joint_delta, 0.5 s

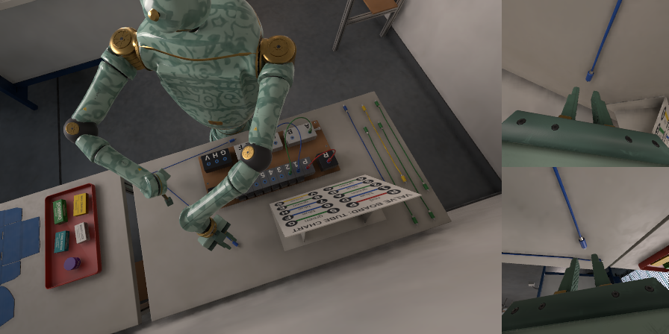R joints 85 28 -103 93 -142 127 -36, 418 -210 882, -26 -42 -87, 85 -52 0, 24. L joints 89 0 -116 51 -143 99 -88, 614 137 881, 27 52 -81, -89 46 1, 24. Torso joints 342. Base. Camera 614 282 1801, -31 -12 -94, -15 99 -7

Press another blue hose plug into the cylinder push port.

R454481488460484449502500 L450487495452492455514500 B500500500
